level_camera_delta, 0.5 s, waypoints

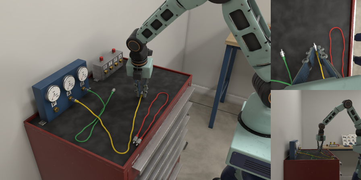R 30 612 898, 7 97 24, 97 -1 -24, 13. Base. Camera 646, 0 55 83, 100 0 0

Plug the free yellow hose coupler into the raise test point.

R497448549500459500487 B499500500
